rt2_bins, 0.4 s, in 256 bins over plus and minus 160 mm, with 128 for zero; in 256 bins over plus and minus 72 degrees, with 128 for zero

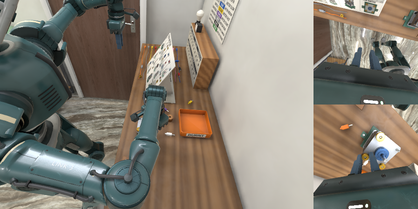R 456 -86 121, 1 0 -100, -52 85 0, 22. L 360 299 324, 1 -1 -100, -27 -96 0, 23. Base. Camera 344 -461 687, 20 66 -72, 97 -23 7

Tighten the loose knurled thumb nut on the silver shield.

0 128 128 128 129 129 44 237 128 128 128 128 128 128 201 128 128 128
